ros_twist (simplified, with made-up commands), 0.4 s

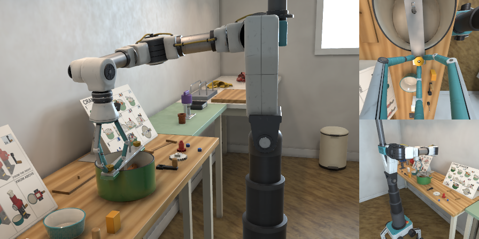R 464 136 132, 0 0 -100, -82 58 0, 27, tips 0 -21 199, 17 9 199, -17 10 199. Base. Camera -14 1135 542, 24 -94 -24, -97 -23 -4

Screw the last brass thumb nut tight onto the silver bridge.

twist: {linear: {x: 0.001, y: -0.002, z: 0.001}, angular: {x: 0.00, y: 0.00, z: 1.92}}
gripper: {position: 0.027}
thumb: {thumb_x: 0.000, thumb_y: 0.000, thumb_z: 0.000}
index: {index_x: 0.000, index_y: 0.000, index_z: 0.000}
middle: {middle_x: 0.000, middle_y: 0.000, middle_z: 0.000}
cmd_vel: {linear: {x: 0.000, y: 0.000}, angular: {z: 0.000}}
